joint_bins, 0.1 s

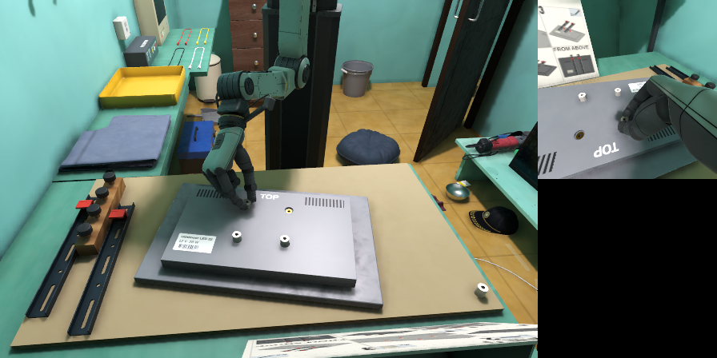R joints 15 -5 114 16 -66 23, 576 -30 77, 24 44 -86, 88 -47 0, 3, tips 20 40 149, 21 71 150, 8 54 76, -14 52 68. Torso joints 684. Base. Camera 1128 142 595, -76 -16 -62, -20 98 -1

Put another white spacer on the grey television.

135 127 124 143 132 121 0 127 125 128 128 131 129 128 128 128 128 128 128 128 128 128 128
